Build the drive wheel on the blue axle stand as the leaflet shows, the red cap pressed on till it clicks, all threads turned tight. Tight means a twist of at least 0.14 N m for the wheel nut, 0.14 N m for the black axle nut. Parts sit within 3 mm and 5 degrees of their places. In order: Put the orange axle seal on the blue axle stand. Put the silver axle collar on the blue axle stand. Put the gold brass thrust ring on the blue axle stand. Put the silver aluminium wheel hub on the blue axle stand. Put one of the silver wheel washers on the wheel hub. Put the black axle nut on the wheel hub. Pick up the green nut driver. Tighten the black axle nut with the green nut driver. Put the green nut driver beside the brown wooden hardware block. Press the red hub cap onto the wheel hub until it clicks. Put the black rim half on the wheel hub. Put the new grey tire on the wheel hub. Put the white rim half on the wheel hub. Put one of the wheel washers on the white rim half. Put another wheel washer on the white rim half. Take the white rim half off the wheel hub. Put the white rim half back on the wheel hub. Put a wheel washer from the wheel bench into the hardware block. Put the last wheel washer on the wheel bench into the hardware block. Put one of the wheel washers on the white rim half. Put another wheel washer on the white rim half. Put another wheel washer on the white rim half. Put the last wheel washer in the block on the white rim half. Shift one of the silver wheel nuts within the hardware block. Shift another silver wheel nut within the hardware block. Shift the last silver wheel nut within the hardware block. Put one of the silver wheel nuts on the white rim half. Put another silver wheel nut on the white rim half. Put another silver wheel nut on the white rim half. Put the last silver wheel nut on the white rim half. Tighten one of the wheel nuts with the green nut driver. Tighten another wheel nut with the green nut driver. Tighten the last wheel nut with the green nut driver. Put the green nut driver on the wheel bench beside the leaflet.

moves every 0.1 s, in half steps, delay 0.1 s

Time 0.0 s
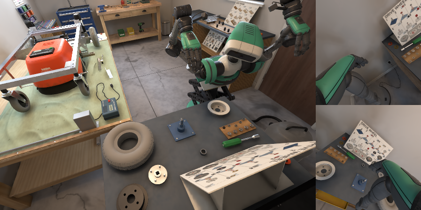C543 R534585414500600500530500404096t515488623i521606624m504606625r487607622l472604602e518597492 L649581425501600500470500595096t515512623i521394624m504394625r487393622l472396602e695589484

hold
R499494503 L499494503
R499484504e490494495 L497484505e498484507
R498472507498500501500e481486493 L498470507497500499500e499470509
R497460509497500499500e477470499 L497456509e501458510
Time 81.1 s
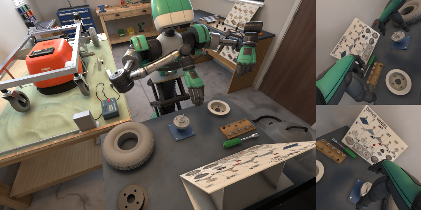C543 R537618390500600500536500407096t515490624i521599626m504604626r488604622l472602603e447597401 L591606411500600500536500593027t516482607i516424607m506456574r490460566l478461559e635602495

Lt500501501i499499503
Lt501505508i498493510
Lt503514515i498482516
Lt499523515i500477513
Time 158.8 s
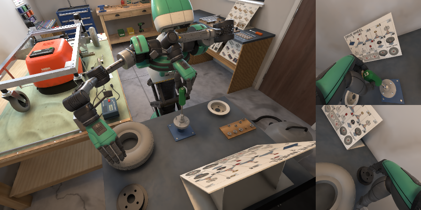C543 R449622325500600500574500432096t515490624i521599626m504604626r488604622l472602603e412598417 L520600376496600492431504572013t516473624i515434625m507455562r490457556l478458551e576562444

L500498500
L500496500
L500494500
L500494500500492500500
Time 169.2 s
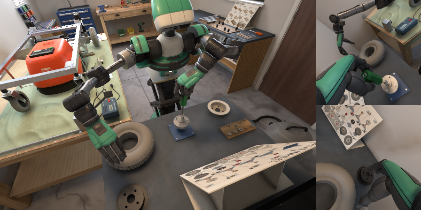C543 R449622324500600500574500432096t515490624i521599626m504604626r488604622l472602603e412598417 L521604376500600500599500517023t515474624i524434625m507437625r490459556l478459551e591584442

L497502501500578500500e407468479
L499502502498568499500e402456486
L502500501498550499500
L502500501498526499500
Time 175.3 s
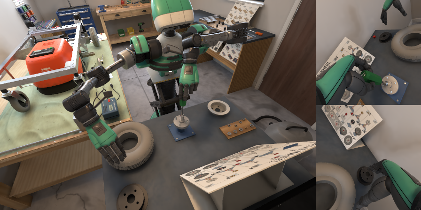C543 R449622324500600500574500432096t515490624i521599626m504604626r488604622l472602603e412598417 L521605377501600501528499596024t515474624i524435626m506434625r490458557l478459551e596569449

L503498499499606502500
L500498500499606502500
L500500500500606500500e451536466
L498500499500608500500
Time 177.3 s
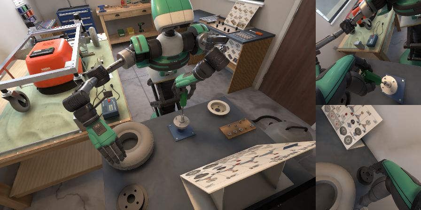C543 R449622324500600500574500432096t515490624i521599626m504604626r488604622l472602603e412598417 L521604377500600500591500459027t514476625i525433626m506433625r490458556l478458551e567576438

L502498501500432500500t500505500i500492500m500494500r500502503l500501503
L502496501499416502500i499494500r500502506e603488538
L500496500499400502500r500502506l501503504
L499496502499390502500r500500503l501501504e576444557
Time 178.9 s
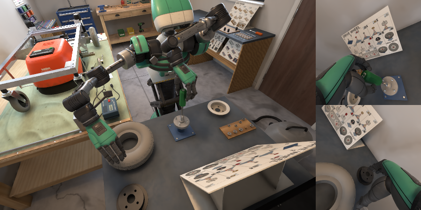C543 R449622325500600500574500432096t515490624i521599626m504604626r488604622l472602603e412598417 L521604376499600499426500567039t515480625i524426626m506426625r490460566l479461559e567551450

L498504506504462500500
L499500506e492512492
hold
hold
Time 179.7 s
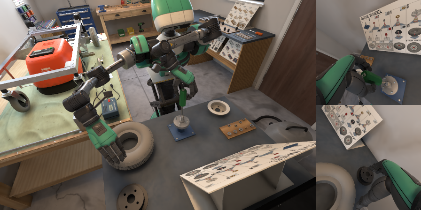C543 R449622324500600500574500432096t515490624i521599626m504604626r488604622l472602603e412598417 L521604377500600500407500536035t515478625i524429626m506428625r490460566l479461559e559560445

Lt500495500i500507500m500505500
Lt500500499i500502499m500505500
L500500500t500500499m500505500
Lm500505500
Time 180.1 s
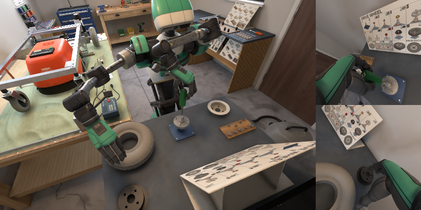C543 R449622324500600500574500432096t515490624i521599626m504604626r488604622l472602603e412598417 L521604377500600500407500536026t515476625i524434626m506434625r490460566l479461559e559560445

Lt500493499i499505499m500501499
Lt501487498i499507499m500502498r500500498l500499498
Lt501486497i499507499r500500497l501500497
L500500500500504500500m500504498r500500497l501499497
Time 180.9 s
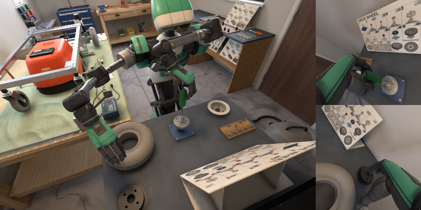C543 R449622324500600500574500432096t515490624i521599626m504604626r488604622l472602603e412598417 L521605376500600500412500547024t515474624i524435626m506435625r490460561l479460555e563560444

L501496503500610500500t501487497i498509497m500505498l500500498e605500524
L502496501499610502500t501485496i498510497m500506498r500499497l500499498
L500496500497610501500l500499498
L500496500497610501500e583542519
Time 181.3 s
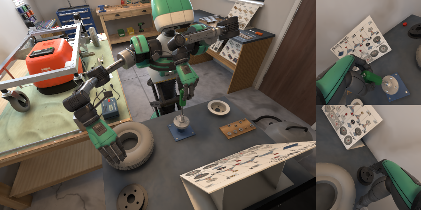C543 R449622324500600500574500432096t515490624i521599626m504604626r488604622l472602603e412598417 L521605377500600501468500595024t515474624i524435626m506436625r490460558l479459553e584561447

L502496501499610502500t502484496r500499499l500499499
L502496501499612502500m500505498
L503496499499612502500
L503498499500610500500r499498499e497556481
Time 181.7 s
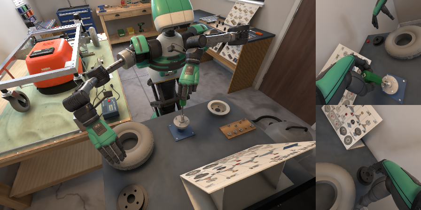C543 R449622324500600500574500432096t515490624i521599626m504604626r488604622l472602603e412598417 L521605377501600500545499589024t515474624i524435626m506436625r490459556l478458551e598571449

L501500498500610500500e471540472
L500500500500610500500
L498500499499610502500
L499500502499598502500
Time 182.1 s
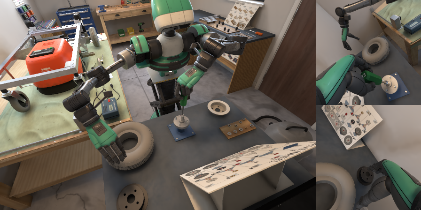C543 R449622324500600500574500432096t515490624i521599626m504604626r488604622l472602603e412598417 L521605376501600500595499531024t515474624i524435626m506436625r490457556l478458551e593581443

L499502502500582500500e404482474
L499502502499570497500e397466482
L499498502498556499500
L499498502498530499500
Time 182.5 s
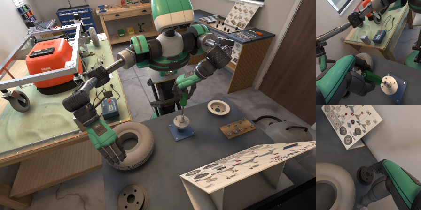C543 R449621324500600500574500432096t515490624i521599626m504604626r488604622l472602603e412598417 L521605376500600501595501470024t515474624i524435626m506436625r490457556l478458551e573579438

hold
hold
hold
hold
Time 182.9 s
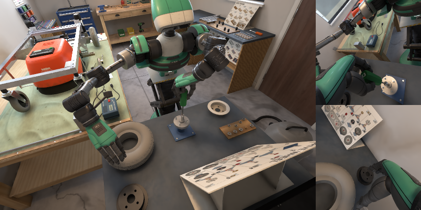C543 R449622324500600500574500432096t515490624i521599626m504604626r488604622l472602603e412598417 L521604377500600500590500457024t515474624i524435626m506436625r490457556l478458551e566578438

Li499511497m500504499
hold
hold
Lt502487497i498509497e499490502
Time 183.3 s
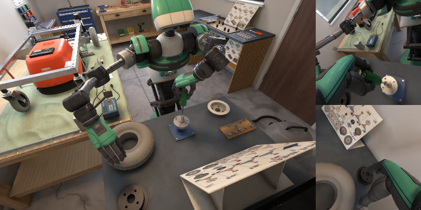C543 R449622324500600500574500432096t515490624i521599626m504604626r488604622l472602603e412598417 L521604377500600500590500457024t515474624i525435626m506436625r490457556l478458551e566578438

Lt501495499i499504499m500501500
L500496500500498500500t500501500i500499500m500499500
L500498500500494500500t500501500i500499500
L501498498500472500500t500501500i500498500m500498500e560494508
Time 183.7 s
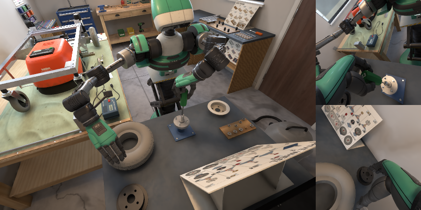C543 R449622325500600500574500432096t515490624i521599626m504604626r488604622l472602603e412597417 L521604377500600500591500458026t515476625i525435626m506436625r490457556l478458551e566577438

L502498501500448500500t500502500i500498500m500497500
L503498503500432500500t500504500i500495500m500495500
L501494503499418502500t500505500i499492500m500493500r500501502l500500503
L499496502499402502500t500503500i499494500r500502506l500501504
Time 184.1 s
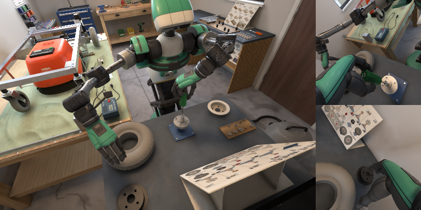C543 R449622324500600500574500432096t515490624i521599626m504604626r488604622l472602603e412598417 L521604376501600500599499488031t515478625i525431626m506432625r490457556l478458551e581576441

L499496502499392502500t500501500r500501504l501502506
L497498501499390502500i500500499r500501506l501502503e545432552
L497498501499392502500r500501505l500501502
L497498503499392502500r500502503l500500502
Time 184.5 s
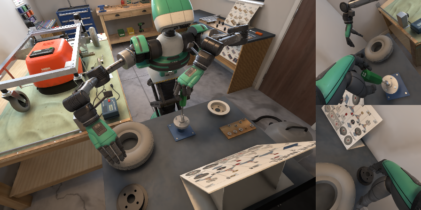C543 R449622324500600500574500432096t515490624i521599626m504604626r488604622l472602603e412598417 L521604376501600500582499557040t514481625i524426626m506427625r490459561l478460556e597567450

L497500503502390501500r500500502e451408533
L497500501502390501500
L498500499500390500500l501500501
L498500499500390500500e395452501
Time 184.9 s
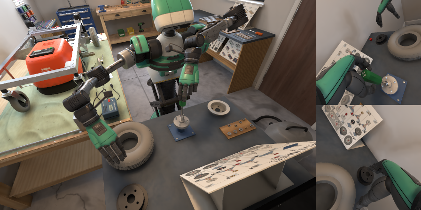C543 R449622325500600500574500432096t515490624i521599626m504604626r488604622l472602603e412598417 L521604377500600501518499598039t515481625i524426625m506427625r490460565l478460558e589549457

L498500499500390500500l500501501e396482484
L498498499501390498500l500501501e414526457
L497500501503390499500e430566435
L500502500502392501500e431582433
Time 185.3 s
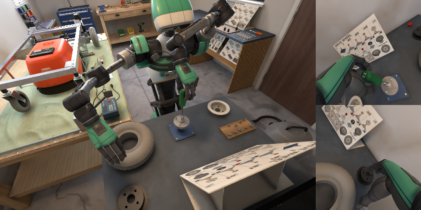C543 R449622325500600500574500432096t515490624i521599626m504604626r488604622l472602603e412598417 L521604376500600499444500583039t515481625i524426625m506427625r490460566l478461559e570546454

L501504503502424501500e447562456
L498502504503466499500
L499500506
hold
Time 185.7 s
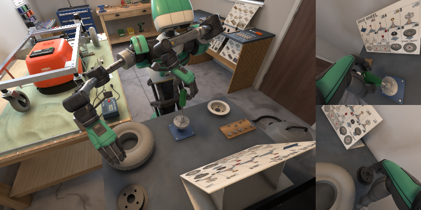C543 R449622324500600500574500432096t515490624i521599626m504604626r488604622l472602603e412598417 L521604376500600499410500543039t515481625i524426625m506427625r490460566l478461560e560557446

hold
hold
hold
L498500499
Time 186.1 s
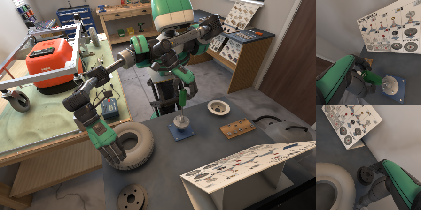C543 R449622324500600500574500432096t515490624i521599626m504604626r488604622l472602603e412598417 L521604377500600500410500543039t515481625i524426625m506427625r490460566l478461560e560557446

L500500500
hold
L500500500
hold
L500500500
Lt500495500i500504500m500504500
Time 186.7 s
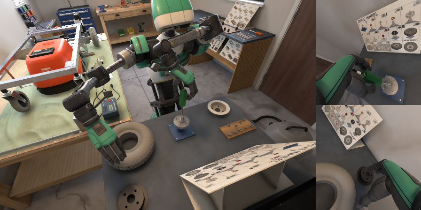C543 R449622324500600500574500432096t515490624i521599626m504604626r488604622l472602603e412598417 L521604376500600500410500543039t515481625i524426625m506427625r490460566l478461560e560558446

Lt500494500m500505500
Lt500494500i500504500m500505500
Lt500495500i500504500m500505500
Lt500495500i500504500m500505500
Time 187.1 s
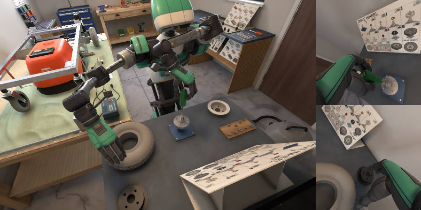C543 R449622324500600500574500432096t515490624i521599626m504604626r488604622l472602603e412598417 L521604376500600500410500543029t515475625i524430625m506432625r490460566l478461560e560558446

Lt501500500i500504500m501500500
Lt500497499i499500500m500501499
Lt501491498i499501500m500503499r500500499l501500499
Lt501487497i499503499m500505498r500500497l501500497
Lt501489497i500504499
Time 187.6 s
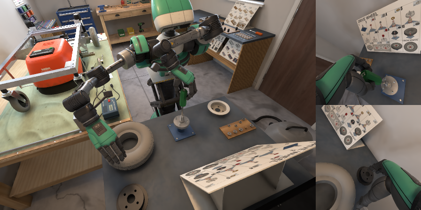C543 R449622324500600500574500432096t515490624i521599626m504604626r488604622l472602603e412598417 L521604376500600500410500543025t515473624i523432625m506433625r490460565l479461559e560558446

Li500506499m500506498r500500497l501500497
L499498502500506500500r500500497l501500497e512508497
L499498502500526500500t500490498e537512494
L502498501499564502500t500489497r500500497l500500498e578514496
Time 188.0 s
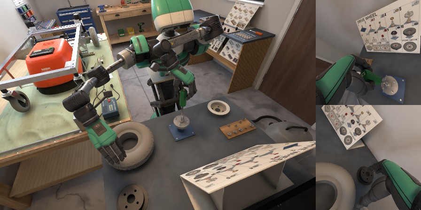C543 R449622324500600500574500432096t515490624i521599626m504604626r488604622l472602603e412598417 L521604376500600500411500546024t515473624i524433625m506434625r490460561l479461555e560558445

L503498499499594502500l500500498
L504496502500606500500t501488497m500506498r500499497
L501496503498608499500t501486497i499506498m500507498l500499498
L499496502497608501500t501486496
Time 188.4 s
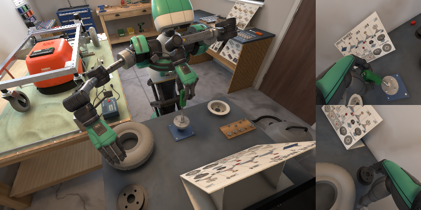C543 R449622324500600500574500432096t515490624i521599626m504604626r488604622l472602603e412598417 L521605376501600501457500590024t515473624i524433625m506434625r490459558l479461553e579561446

L500496500499608502500r500499499l500499499e581536520
L503496499500608500500l500499499
L502496501499608502500r499499499
L500498500499608502500
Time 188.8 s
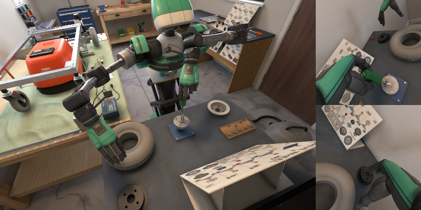C543 R449622324500600500574500432096t515490624i521599626m504604626r488604622l472602603e412598417 L521605377501600500533499595024t515472624i524433625m507434625r490458557l478459551e595568449

L501498498499608502500
L501498498499608502500e480548476
L500498500500608500500e454528469
L499498502500608500500
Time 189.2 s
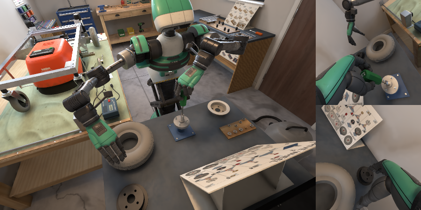C543 R449622324500600500574500432096t515490624i521599626m504604626r488604622l472602603e412598417 L521605376500600500589500545024t515472624i524433625m507434625r490458556l478459551e597580446

L499500502500602500500
L499502502500586500500e406490470
L497502501498572499500e404472480
L500500500498562499500
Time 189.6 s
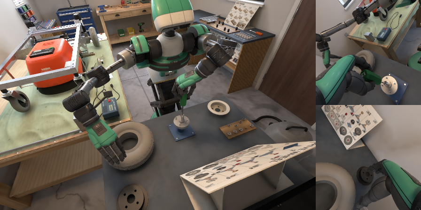C543 R449622324500600500574500432096t515490624i521599626m504604626r488604622l472602603e412598417 L521605376500600501598500480024t515472624i524433625m507434625r490458556l478459551e580582439

L502500501498540499500e421476492
hold
L504498500499502497500
hold
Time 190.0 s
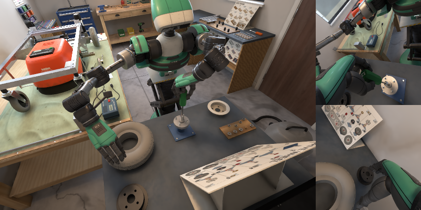C543 R449622324500600500574500432096t515490624i521599626m504604626r488604622l472602603e412598417 L521604376500600500590500457024t515472624i524433625m507434625r490458556l478459551e565577438

hold
hold
hold
L499498502500500500500
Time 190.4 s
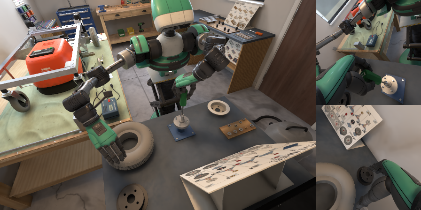C543 R449622324500600500574500432096t515490624i521599626m504604626r488604622l472602603e412598417 L521604376500600500590500457024t515472624i524433625m507434625r490458556l478459551e565577438

hold
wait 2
Lt500492498i499504499m500504498
L502498501500498500500t500499500i500501500m500501500
Lt500501500i500499500m500499500e507494503
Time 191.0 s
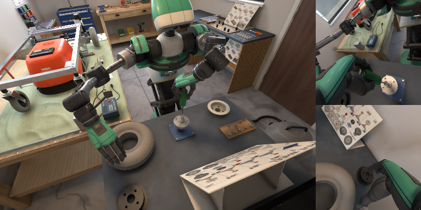C543 R449622324500600500574500432096t515490624i521599626m504604626r488604622l472602603e412598417 L521604376500600500590500457024t515472624i524433625m507434625r490458556l478459551e565577438

L502498501500492500500t500501500i500498500m500498500
L500496500500470500500t500501500i500497500m500498500
L500498500500446500500t500502500i500497500m500497500
L502498501500432500500t500505500i500495500m500495500r500500502l500501502
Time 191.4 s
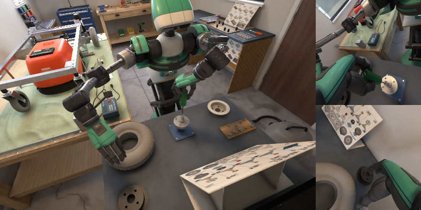C543 R449622324500600500574500432096t515490624i521599626m504604626r488604622l472602603e412598417 L521604376500600500594500466029t515474624i524430625m507432625r490458556l478459551e571577439

L501496503500416500500t500505500i500497500m500495500r500501506l501502505e602488537
L499496502499400502500
L499496502499392502500r500501503e577452555
L497498501499392502500i499500500r500500502l500500502
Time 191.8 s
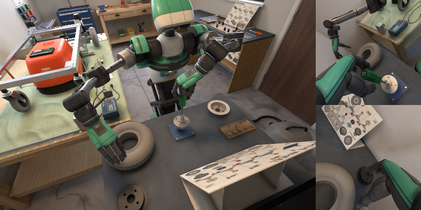C543 R449622324500600500574500432096t515490624i521599626m504604626r488604622l472602603e412598417 L521604376501600500597499523038t515479624i524426625m507426625r490459561l479461555e592574445

L497498501499392502500r500500502e514414549
L497500503499392502500l500500502
L497498501500390500500r500500502
L497500501502390501500r500500502l501500502e427420519
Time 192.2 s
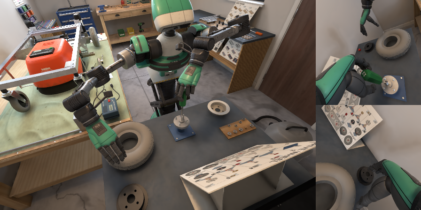C543 R449622324500600500574500432096t515490624i521599626m504604626r488604622l472602603e412598417 L521604377500600500553500585039t515480624i523426625m507426625r490459564l478461557e596559454

L498500499500390500500
L498500499500390500500e398452500
L498500499500390500500r500501501e403488478
L498500499501390498500e418532454
